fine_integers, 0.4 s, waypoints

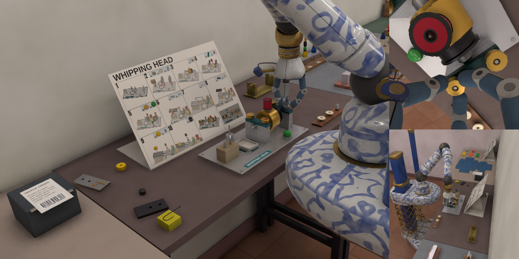R 359 -121 87, -1 1 -100, 37 -93 -1, 17, tips 0 -16 145, 18 4 145, -8 13 145. Base. Camera -265 811 581, 67 -59 -45, -69 -71 -9
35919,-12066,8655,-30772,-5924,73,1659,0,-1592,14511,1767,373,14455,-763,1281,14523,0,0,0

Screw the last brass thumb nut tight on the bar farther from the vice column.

36089,-11910,8718,-31269,-2171,83,54,0,-64,13725,-709,466,13312,605,-1426,12977,7,72,-1
